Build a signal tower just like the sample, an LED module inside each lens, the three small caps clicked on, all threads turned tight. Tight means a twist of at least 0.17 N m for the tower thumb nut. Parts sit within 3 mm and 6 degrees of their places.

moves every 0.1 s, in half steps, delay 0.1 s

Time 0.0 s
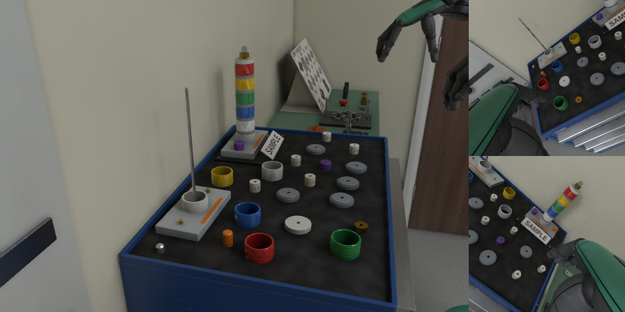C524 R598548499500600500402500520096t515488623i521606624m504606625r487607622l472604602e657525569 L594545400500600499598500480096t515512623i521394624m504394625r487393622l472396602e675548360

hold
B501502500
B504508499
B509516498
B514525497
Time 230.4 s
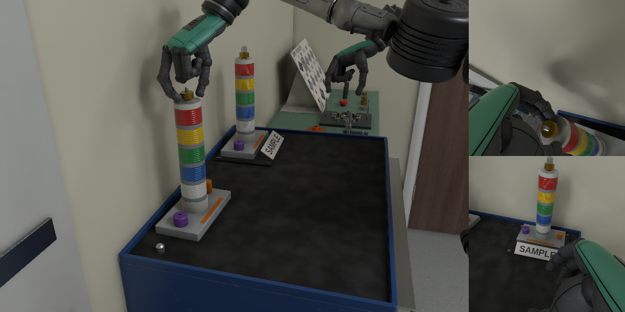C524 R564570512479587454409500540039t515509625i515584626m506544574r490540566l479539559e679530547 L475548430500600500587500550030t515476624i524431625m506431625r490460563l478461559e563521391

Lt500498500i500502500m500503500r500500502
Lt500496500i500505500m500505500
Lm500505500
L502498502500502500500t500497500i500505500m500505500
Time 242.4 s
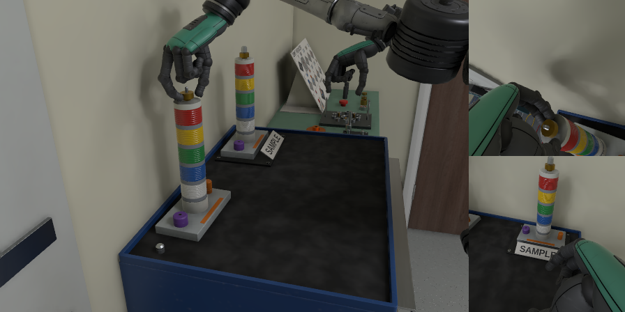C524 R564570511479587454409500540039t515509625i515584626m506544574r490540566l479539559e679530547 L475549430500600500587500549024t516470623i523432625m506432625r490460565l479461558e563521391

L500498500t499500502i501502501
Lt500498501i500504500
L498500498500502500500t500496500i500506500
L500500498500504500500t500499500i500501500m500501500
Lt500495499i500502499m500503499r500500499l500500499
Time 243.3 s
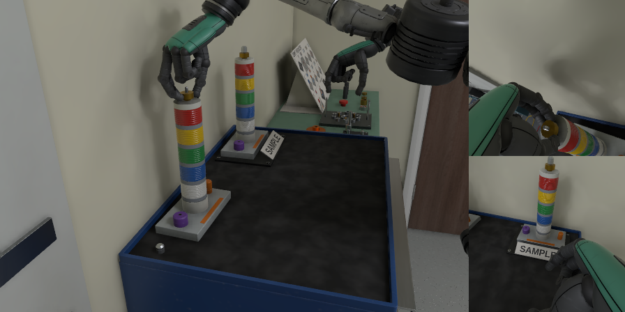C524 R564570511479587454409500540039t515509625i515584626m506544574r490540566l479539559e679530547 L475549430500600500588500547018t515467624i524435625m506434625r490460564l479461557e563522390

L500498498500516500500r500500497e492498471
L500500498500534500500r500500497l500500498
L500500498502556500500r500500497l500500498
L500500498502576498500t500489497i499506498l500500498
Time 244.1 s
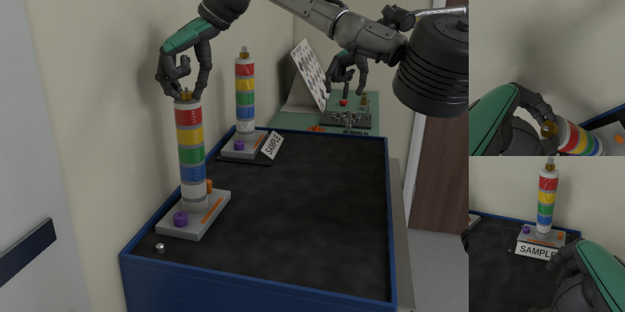C524 R564570511479587454409500540039t515509625i515584626m506544574r490540566l479539559e679530547 L475549429500600500597500477017t515467624i524436625m506434625r490460558l479459552e559526370

L497500496502584498500l500499499
L498500498500578500500
L498500498500552500500r500499499
hold
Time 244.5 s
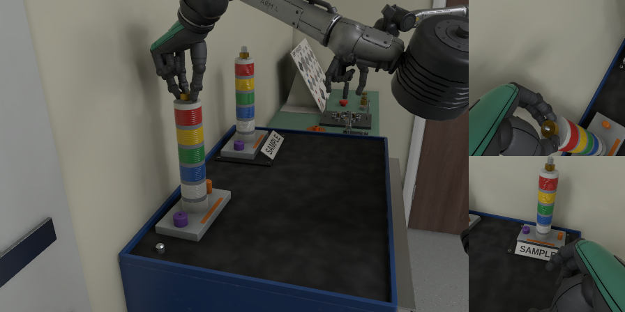C524 R564570511479587454409500540039t515509625i515584626m506544574r490540566l479539559e679530547 L475548429500600500565500424017t516467624i524436625m506435625r490459557l478458551e559526373

hold
hold
L500500500500494500500t500491498i499505499m500503499r500499500
L500500500500488500500t500499500i500501500m500501500r499500500
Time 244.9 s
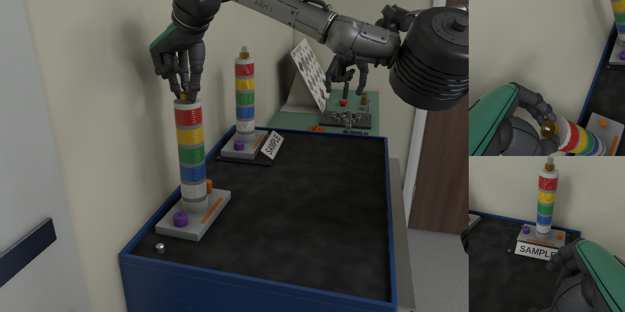C524 R564570511479587454409500540039t515509625i515584626m506544574r490540566l479539559e679530547 L475548429500600500559500419017t516467624i524436625m506435625r490458556l478458551e559526375

L500500500500480500500t500501500i500499500m500499500r500501500
L500500498500468500500t500501500i500498500m500499500
L500500500500446500500t501501500i500498500m500498500
L500500502500426500500t501502500i500497500m500497500r500499500
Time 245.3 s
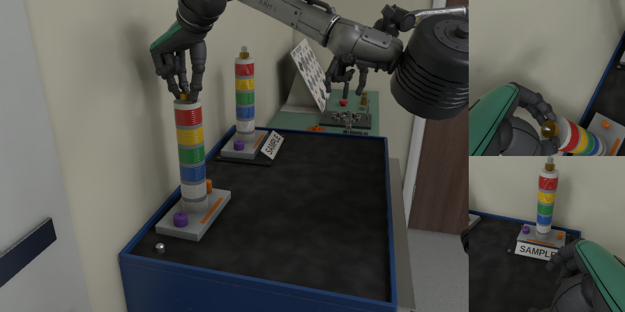C524 R564570511480587454409500540039t515509625i515584626m506544574r490540566l479539559e679530547 L475548429500600500570500429021t515470624i524434626m506433625r490459556l478458551e559527371

L503500504502416502500t501504500i500496500m500497500e501490492
L503498504500414502500i500497500m500499500
L501498504500414502500t499503500r500501502l500501501
L501498504500414502500t499502500r500500503
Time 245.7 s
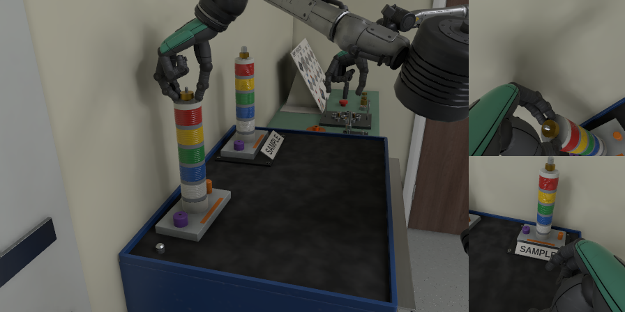C524 R564570511479587454409500540039t515509625i515584626m506544574r490540566l479539559e679530547 L475549429500600500598500481028t516473624i524430626m506430625r490458556l478458551e559526370

L501498504500418500500t499502500r500501503l500502505
L501498504500424500500r500501507l500501504
L502500502498448500500l501502504
L502498500498478500500l501501503
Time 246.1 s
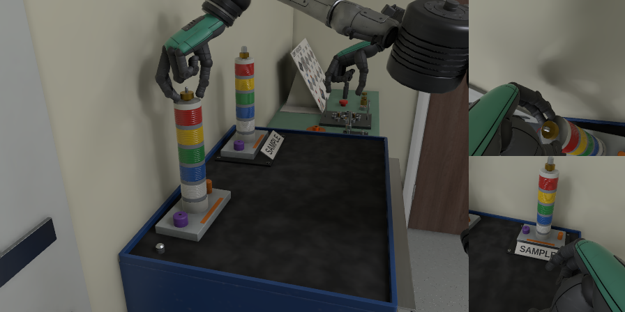C524 R564570511480587454409500540039t515509625i515584626m506544574r490540566l479539559e679530547 L475548430499600500589500545030t515475624i524430626m506431625r491460563l478460555e563521390

L502500498m500499501r500500502
Ll500500502
hold
L500500502t500498500i499503500m500502500l500500501
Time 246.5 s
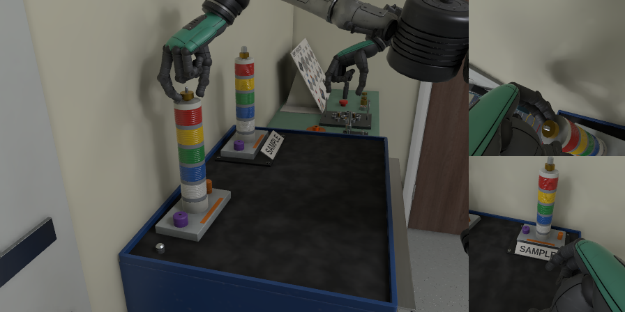C524 R564570511479587454409500540039t515509625i515584626m506544574r490540566l479539559e679530547 L475548429500600500587500550031t515476624i524430626m506430626r491460566l479461558e563521391

Lt500495500i499506500m500506500
Li500506500
L502498500500502500500t500495500i500506500
L502500500500504500500t500496500i500501499m500501499
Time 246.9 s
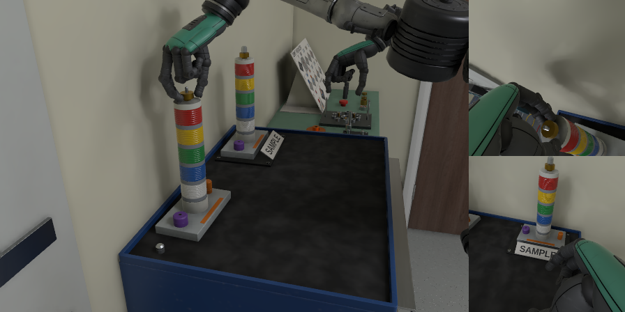C524 R564570512480587454409500540039t515509625i515584626m506544574r490540566l479539559e679530547 L475548430500600500587501550022t515471624i524435626m507433626r491460566l479461559e563521391

L502500502t500498499i499504498m500504498
Lt500492497i499507498m500507497r499500498l500499499
Lt501487496i499510498m499510497r500500497l501500497
Lt501486496m499510497r500500497l501499497
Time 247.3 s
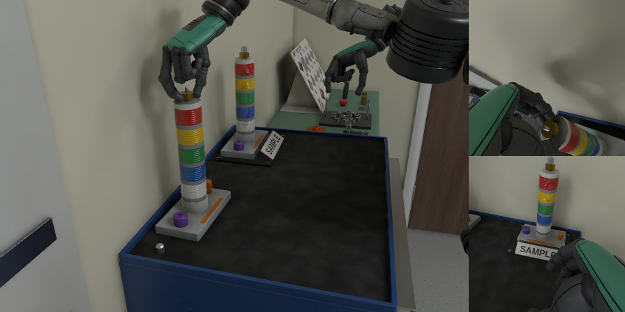C524 R564570511480587454409500540039t515509625i515584626m506544574r490540566l479539559e679530547 L475549430500600500588501548018t516469624i524436625m507434625r490460565l479461558e563521391

L502498502500502500500i498509497r500500497
L502498500500514500500r500500497l501499498
L502498500502528500500r500500497l500500498
Re500502500 L502498500502552498500r500500497l500500498e484508428
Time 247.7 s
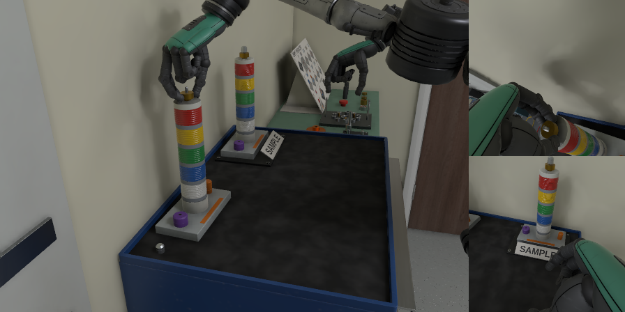C524 R564570511480587454409500540039t515509625i515584626m506544574r490540566l479539559e679530547 L475549430499600499590501544017t516468624i524437625m506435626r490460561l479460555e562522389

L504498497500574498500
L504498497500584500500r500499497l500499498
L502500498502586498500
L502500498500586498500
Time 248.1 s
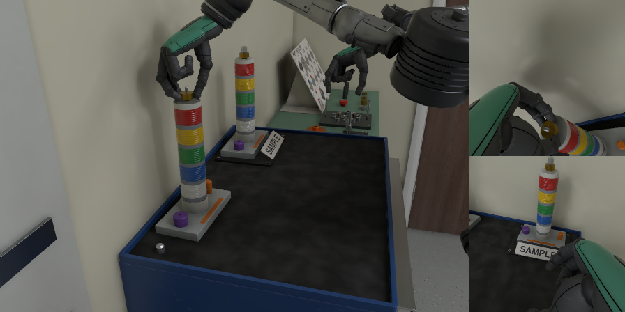C524 R564570511479587454409500540039t515509625i515584626m506544574r490540566l479539559e679530547 L475549429500600500600500496017t516468624i523437625m506436626r490460558l479460553e559525373

L500500498500586498500t499487496r499499499l500499499
L499500496502584498500
L499500496502580498500
L499500496500558500500t498486495i499507498m500508497r500498499
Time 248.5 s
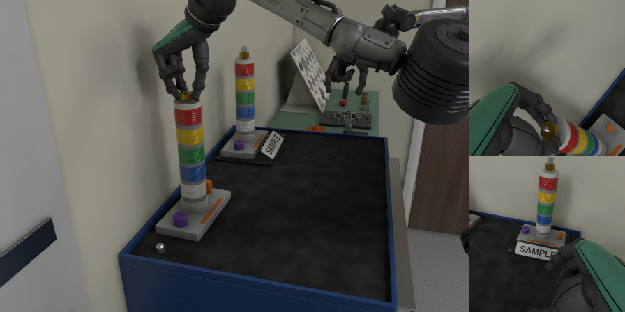C524 R564570511479587454409500540039t515509625i515584626m506544574r490540566l479539559e679530547 L475548429500600500578500437017t516468624i523437625m506436626r490458556l478458551e559527370

L500500498500526500500
hold
hold
L500500498500500500500
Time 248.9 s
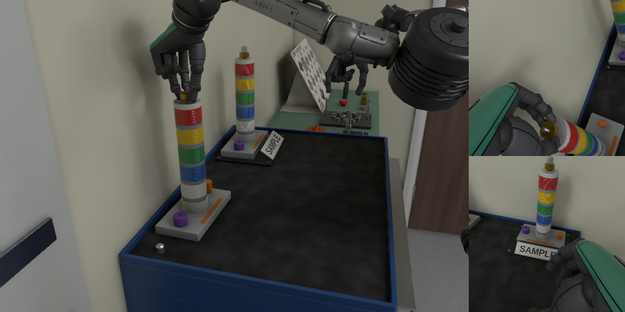C524 R564570512479587454409500540039t515509625i515584626m506544574r490540566l479539559e679530547 L475548429500600500558500419017t516469624i523438625m506436626r490457556l478458551e559525376

hold
Lt499490497i500505499m500505498
L499500496500494500500t500497499i500501499m500502499
L497500496500486500500t500501500i500499500m500499500
L497500496500478500500t500501500i499499500m500499500
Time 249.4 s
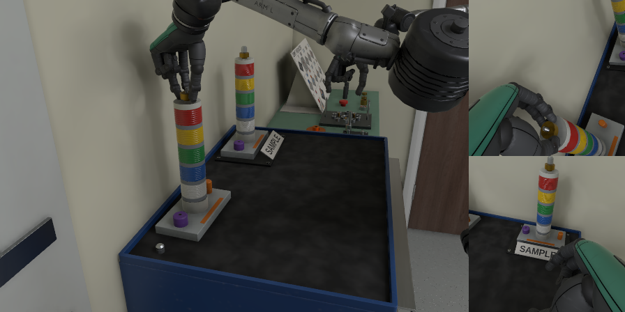C524 R564570512479587454409500540039t515509625i515584626m506544574r490540566l479539559e679530547 L475548429500600500560500420018t516469624i524437625m506435626r490457556l478458551e559526375

L500500498500466500500t500502500i499498500m500498500e500502468
L500500500500442500500t500502500m500498500
L502500500502424502500t500505500i500496500m500496500r500501502l500501501
L502498502502416502500t499504500i500496500r500502504l501502503
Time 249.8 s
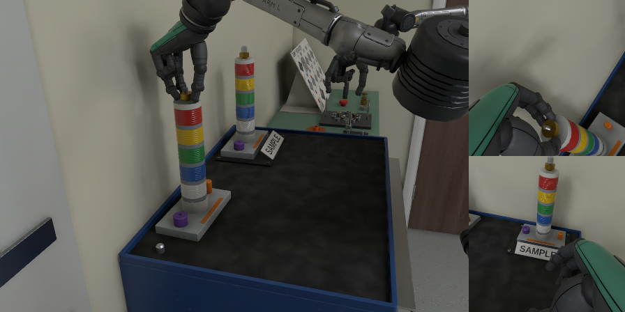C524 R564570511480587454409500540039t515509625i515584626m506544574r490540566l479539559e679530547 L475549429500600500584500446024t516472624i523434625m506433626r490457556l478458551e559527368

L503498504500416500500i500496500r500503505l501502505
L501498506500416500500i500499500r500501506
L501498506500414502500t500501500r500500504
L501498504498418502500r500499503l500500502
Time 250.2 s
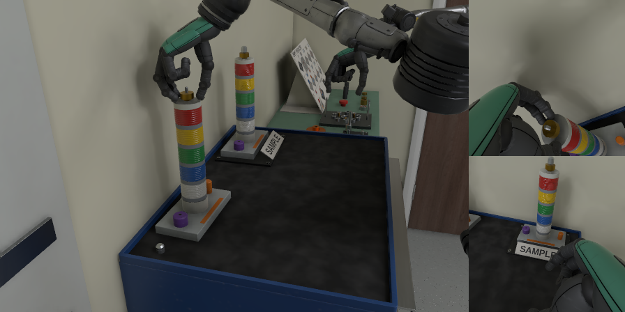C524 R564570511479587454409500540039t515509625i515584626m506544574r490540566l479539559e679530547 L475549429500600501600500498030t515475624i523430625m506430626r490460562l479461556e559524373

L501498504498424500500r500500502
L503498504500450500500r500500502l500500502
Ll500500502
L502500498r500501501
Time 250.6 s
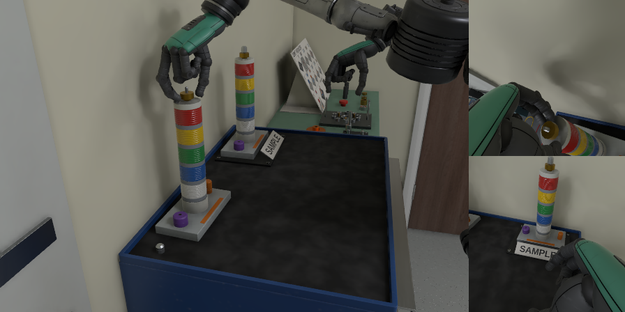C524 R564570512480587454409500540039t515509625i515584626m506544574r490540566l479539559e679530547 L475548430499600501587500550031t515476624i523430625m506430626r490459565l479461558e563521391

hold
Lt500499500i500502500m501503499
L502500500t500496500i500505500m501506499
Lm500505500
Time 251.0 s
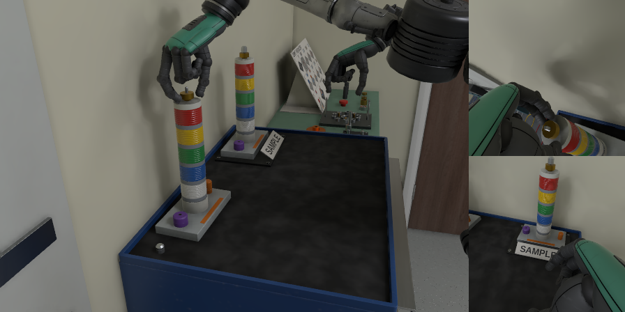C524 R564570511480587454409500540039t515509625i515584626m506544574r490540566l479539559e679530547 L475549429499600500587500549029t515475624i523431625m506432625r490460566l478461559e563521390

L502498500500502500500i500505500m500504500
L502498500500504500500t500497501i501500500m500499500
L502500500i500499500
Lt500496500
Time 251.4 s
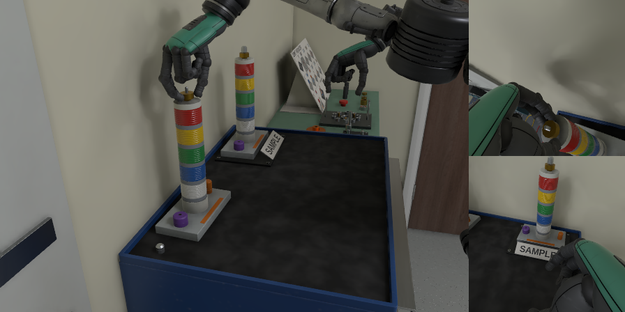C524 R564570511480587454409500540039t515509625i515584626m506544574r490540566l479539559e679530547 L475548429499600500588500548022t515472624i524434626m506434626r490460566l478461559e562521389

Lt500498499i499504499m500503499
Lt500493497i499507498m500506498r500499498l501500498
L500500500500502498500t501490497i499508498m499507498r500500497
L502498500500514498500t501490497r500500497l501500497
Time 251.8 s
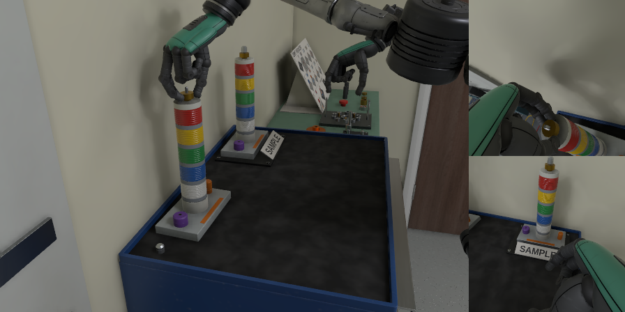C524 R564570511479587454409500540039t515509625i515584626m506544574r490540566l479539559e679530547 L475549429499600500588500548019t515469624i524434625m507434625r490460565l479461559e562521389

L502498500500532500500r500500497e487502449
L502500498500554500500t501492498r500500497l500500498
L502498498500572500500r500500497l500500498
L500498498500562500500t500491497r500500497l500499498
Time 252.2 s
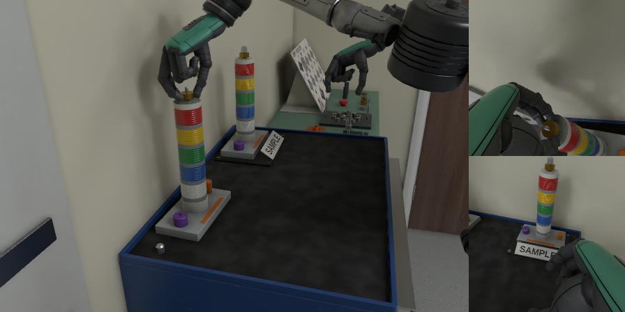C524 R564570512479587454409499540039t515509625i515584626m506544574r490540566l479539559e679530547 L475549429500600500597500526018t516468624i524435625m505436625r490460561l479461556e560522380

L500498500502542500500t499489496i499508498m501506498l500499498
L500500500502532498500t499487496r500499497l500499498
L500498500500528500500t499489496i499507498l500499498
L500498500500528500500t500491498i499505499m500504499l500499498
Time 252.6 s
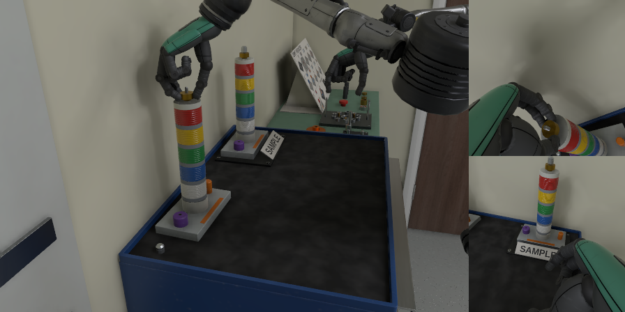C524 R564570511480587454409500540039t515509625i515584626m506544574r490540566l479539559e679530547 L475549429500600500599500486017t516468624i524436625m506436625r490459558l479459553e559526370

L500500500500532500500r499499499
L500500498500550498500
L500500498500572498500m500504498r500498499
L500500498500580498500t500490497i499506498m500505498
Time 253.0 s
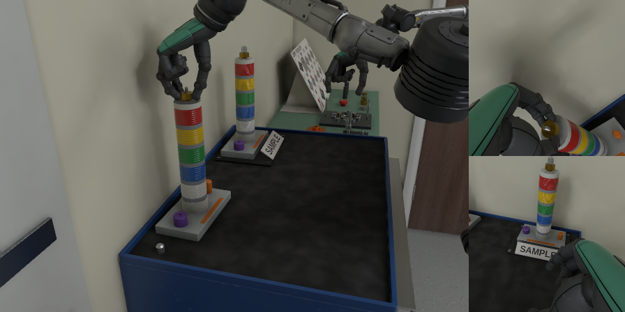C524 R564570511479587454409500540039t515509625i515584626m506544574r490540566l479539559e679530547 L475548429500600500592500462018t516468624i524436625m506436625r490458556l478459551e559527368

L500500498500578498500t500488496i499507498m500506498
L500500498500556500500t500486495
L500500500500524500500i499508497m500507497r499500500
Lt500487496i499507498m500506498
